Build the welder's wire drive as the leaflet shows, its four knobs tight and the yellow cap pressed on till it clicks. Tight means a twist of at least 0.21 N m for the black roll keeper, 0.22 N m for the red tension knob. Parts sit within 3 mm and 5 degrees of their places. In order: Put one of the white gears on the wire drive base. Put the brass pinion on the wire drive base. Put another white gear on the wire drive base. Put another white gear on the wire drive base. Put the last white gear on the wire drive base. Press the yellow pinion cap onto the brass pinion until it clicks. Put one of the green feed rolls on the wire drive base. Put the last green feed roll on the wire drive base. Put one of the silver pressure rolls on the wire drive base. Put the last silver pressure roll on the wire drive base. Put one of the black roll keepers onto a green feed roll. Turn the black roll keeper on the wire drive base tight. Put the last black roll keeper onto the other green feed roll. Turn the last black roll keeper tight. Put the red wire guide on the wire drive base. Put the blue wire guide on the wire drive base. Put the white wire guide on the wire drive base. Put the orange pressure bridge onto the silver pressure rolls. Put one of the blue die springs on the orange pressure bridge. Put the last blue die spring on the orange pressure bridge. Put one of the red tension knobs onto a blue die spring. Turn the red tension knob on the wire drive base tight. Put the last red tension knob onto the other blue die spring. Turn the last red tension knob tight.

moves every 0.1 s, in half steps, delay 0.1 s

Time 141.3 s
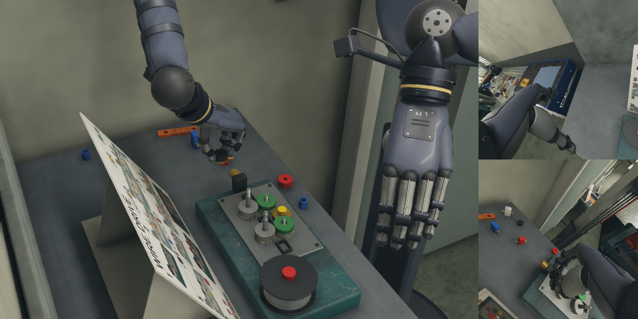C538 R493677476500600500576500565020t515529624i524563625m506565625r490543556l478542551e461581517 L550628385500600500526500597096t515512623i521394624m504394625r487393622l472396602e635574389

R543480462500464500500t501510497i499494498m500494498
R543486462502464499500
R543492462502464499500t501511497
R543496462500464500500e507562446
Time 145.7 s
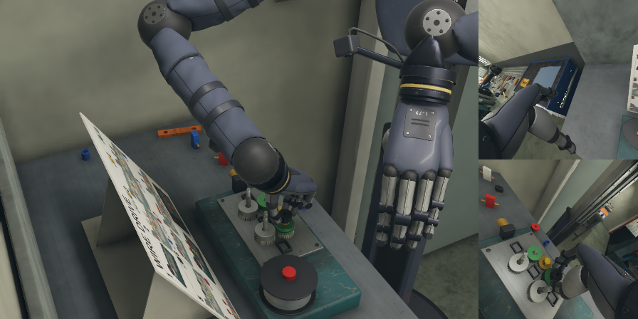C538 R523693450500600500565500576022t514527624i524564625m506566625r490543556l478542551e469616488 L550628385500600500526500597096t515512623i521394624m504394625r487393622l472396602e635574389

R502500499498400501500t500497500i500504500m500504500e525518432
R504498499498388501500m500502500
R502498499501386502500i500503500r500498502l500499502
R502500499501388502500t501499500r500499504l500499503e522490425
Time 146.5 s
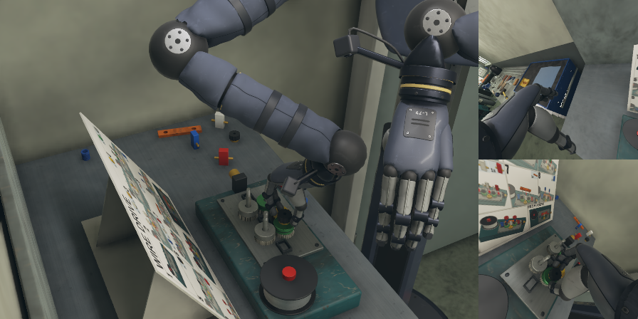C538 R524693449501600499426501568030t515524624i524569625m506569625r490541562l478540556e478613459 L550628385500600500526500597096t515512623i521394624m504394625r487393622l472396602e635574389

R501498502501414502500t500505500i500496500m500496500
Rt500504500i500496500m500501500
R498500501500518500500t500503499i500498499m500499499
R500500500500570500500t501511497i499495498m500495498r500500498l500501498
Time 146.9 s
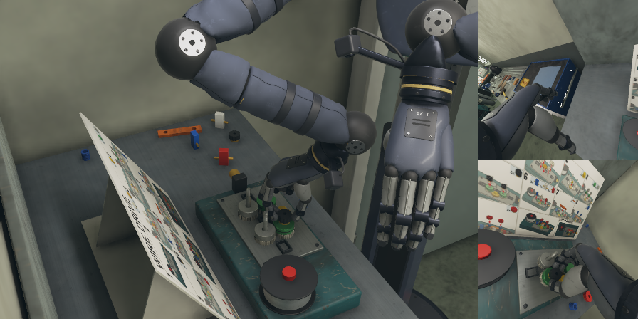C538 R524693450500600499404500527023t515528625i524565626m506566625r490540566l479539560e481608451 L550628385500600500526500597096t515512623i521394624m504394625r487393622l472396602e635574389

R500500500502600499500t502517495i499493498m499492498r500500497l501500497
R500500500502610499500t502514496i499494499m500494499l501500497
R498500501500612500500t502515495i499493498m500494498r500500497l501501497e474500543
R499500503500612500500t503517495i498491498m500493497r500500497l501500497
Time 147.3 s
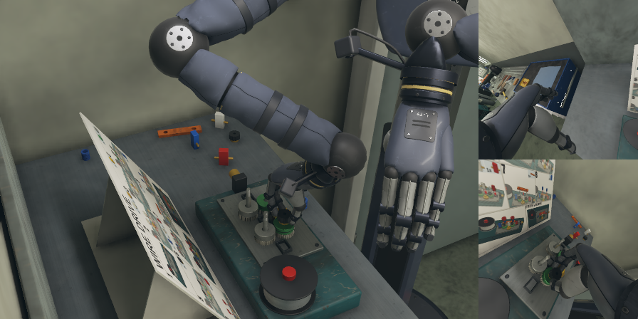C538 R524693449500600500436500577020t514530624i524565625m506565625r490540563l479539557e478610456 L550628385500600500526500597096t515512623i521394624m504394625r487393622l472396602e635574389

R499500503499612498500t503518494i498491497m499492496l500500498
R499500503499612498500m500493497r500500497l500500498
R501500502499612498500l500500498e464486572
R501500502499612498500
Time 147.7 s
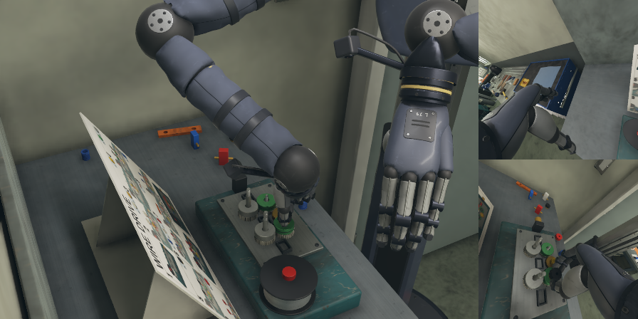C538 R523693449500600500523500597020t514529624i523564625m506564624r490540560l479539554e471610468 L550628385500600500526500597096t515512623i521394624m504394625r487393622l472396602e635574389

R501500502499588498500r500501498l500501498
R501498502499544498500
hold
Rr499501499l500501499
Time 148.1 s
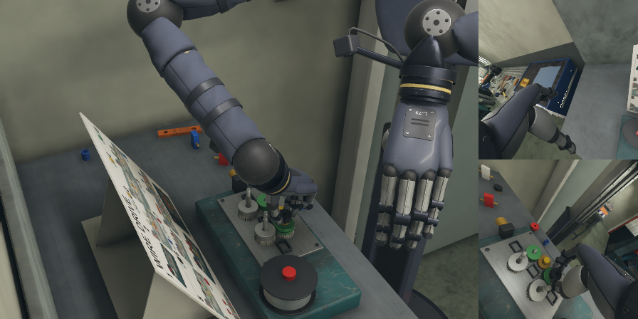C538 R523693449500600500568500574020t514530624i523564625m507564624r490541557l479540552e466607480 L550628385500600500526500597096t515512623i521394624m504394625r487393622l472396602e635574389

hold
R501500502500500500500
Rt502514496i499494498m499494498r500501499
R501498502500498500500t501505499i500498499m500498499r501500500
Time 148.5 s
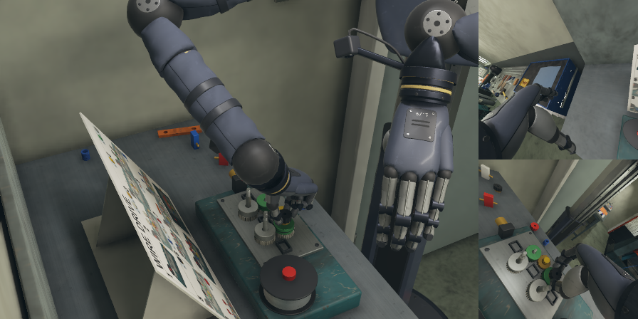C538 R523693449500600500567500574020t514530624i523564625m507564624r490541557l478541551e466607481 L550628385500600500526500597096t515512623i521394624m504394625r487393622l472396602e635574389

R503500501500490500500t500499500i500501500m500501500
R503500501500452500500t500498500i500502500m501502500r500499501
R501500502500412500500t500498500i500503500m500503500e523510433
R502500499498392501500
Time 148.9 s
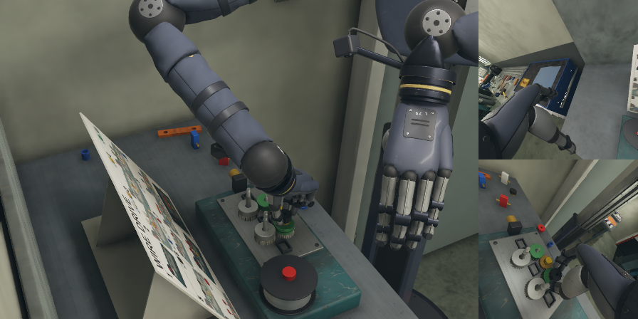C538 R523693450501600500548500588025t515526624i524566625m507566624r490541557l478541551e467608478 L550628385500600500526500597096t515512623i521394624m504394625r487393622l472396602e635574389

R503498497499388503500
R502498499501388502500
R500500500501388502500e534502439
R500500500499388503500t500499500r500500502l500499503
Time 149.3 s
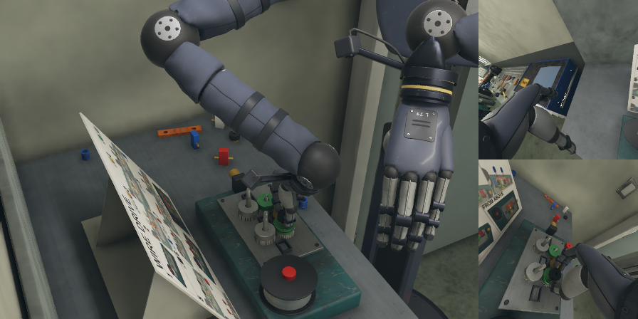C538 R524693449501600500480501598027t514526624i524568625m506568624r490541557l478541551e474610463 L550628385500600500526500597096t515512623i521394624m504394625r487393622l472396602e635575389

R500500500499388503500t501504500i500498501m500498501r500499509l501498509
R500500500501388502500t501505500i500497501m500497501
R502498499500396500500t500502500i500496500m500496500r500500506
R503498501500436500500t499499500i500494500m500495500l500500501
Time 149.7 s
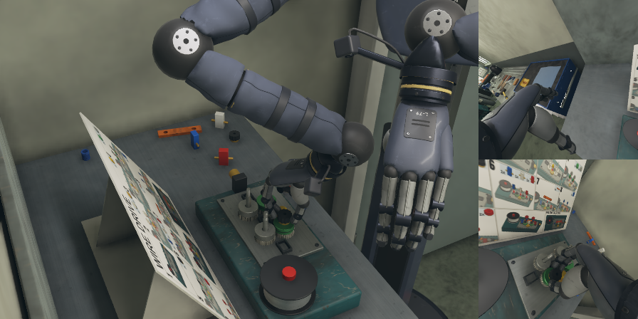C538 R523693449501600500410501543024t516527625i524566626m506566625r490540565l479539559e480609453 L550628385500600500526500597096t515512623i521394624m504394625r487393622l472396602e635574389

R501500502498486501500t499503499i500498499m500498499
R500500500498544501500t500512497i499494498m500496498r500500498l500500498
R500500500500588500500t502520494i498492497m500493497r500500497l500500497
R500500500502608499500l501500497
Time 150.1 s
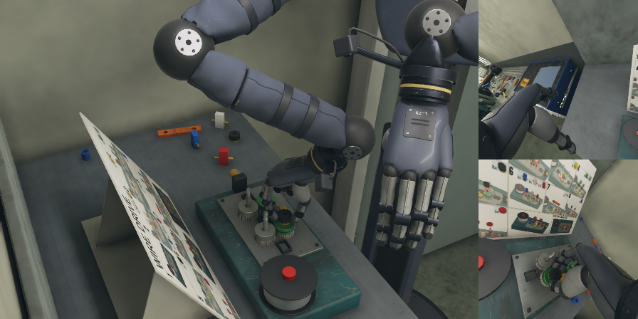C538 R523693449500600499411501546022t514528624i524564625m506565625r490540565l479539559e480609452 L550628385500600500526500597096t515512623i521394624m504394625r487393622l472396602e635574389

R500500500502612499500t504519495i499491498m499491497r500500497l501501497
R501500502499612498500t504519494i499491497m499491496r500500497e471498546
R499500503499610498500r500500497l500500498
R499500503501610497500i498490497r500500497l500500498
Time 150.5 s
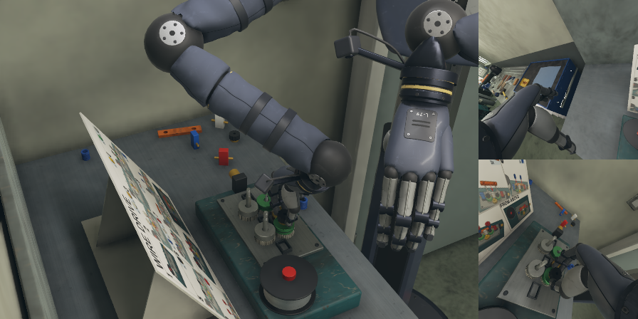C538 R524693449500600499473501596020t515529624i524564625m506564625r490540561l479540555e476611460 L550628385500600500526500597096t515512623i521394624m504394625r487393622l472396602e635574389

R501498502501612497500
R501498502500612500500m500492497r500501497l500501498e467484573
R501498502500602500500t502515496i498493498m500494498r500501498
R501498502499562498500t501505499i500498499m500498499r500500501l500499500
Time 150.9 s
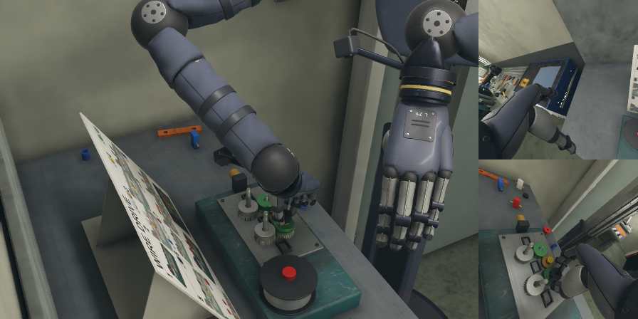C538 R523693449500600500552500585020t515529624i524564625m506564625r491540558l479540553e469609474 L550628385500600500526500597096t515512623i521394624m504394625r487393622l472396602e635574389

R501500502499514498500t500499500i500501500m500501500l500499501
R503500501498456501500t501498500i500502500m500502500
R503500501498412501500t501497500i500503500m500503500e523512437
R502500499500390500500i500503500
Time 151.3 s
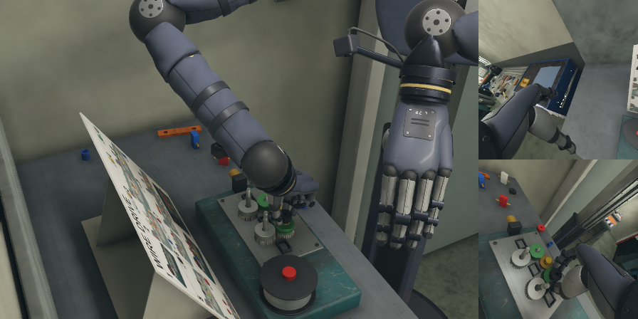C538 R523693450500600499549501587025t516526624i524566625m506566625r491540559l479540553e467608478 L550628385500600500526500597096t515512623i521394624m504394625r487393622l472396602e635574389

R500500500500386500500
R500498500501386502500m500501500r500500502l500500502
R500498500499386503500i500501500l500500503e533502437
R500500500499388503500m500501500l500500503
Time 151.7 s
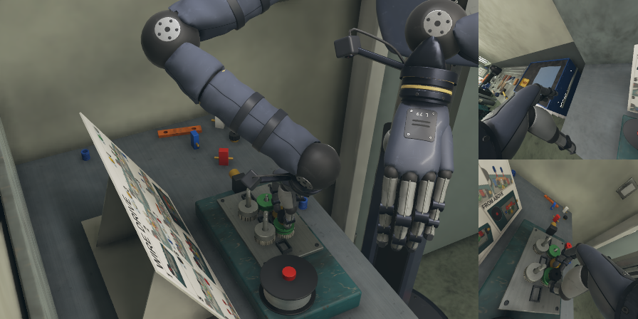C538 R524693450501600500470500595028t516525624i524568625m506568625r491540561l478540555e474611464 L550628385500600500526500597096t515512623i521394624m504394625r487393622l472396602e635574389

R500500500499388503500t499504500i500496500m500496500r499500505l500499504
R500500500501388502500t499505500
R502498499501394502500i500495500m500496500
R501498502501434502500t500499500i500495500m500496500
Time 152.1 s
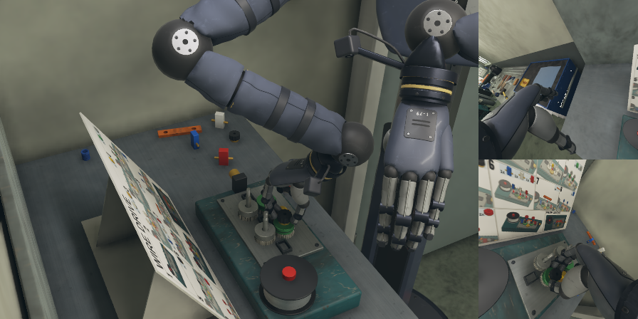C538 R523693449501600500410501543023t515527625i524565625m506565625r490540565l478539559e479610454 L550628385500600500526500597096t515512623i521394624m504394625r487393622l472396602e635574389

R500500500500486500500t500501500i499499500m501500500
R500500500500544500500t500509498i499496499m500497499r500500499l501501499
R500500500500588500500t501518495i498494497m500494497r500500497l501501498
R500500500500608500500t502521493i498491497m499491496l501501497
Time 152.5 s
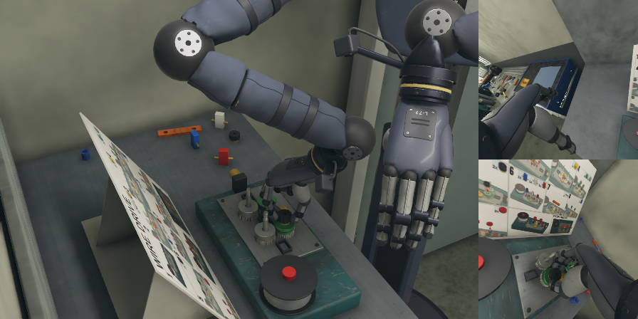C538 R523693449500600500411500546021t515528624i524564626m506565625r490540565l479539559e480610453 L550628385500600500526500597096t515512623i521394624m504394625r487393622l472396602e635574389

R500500500500612500500r500500497e477504539
R499500503499612498500i499490497m500491496r500500497l501500498
R499500503499612498500t503519494l500500498
R501500502501610497500r500500497l500500498
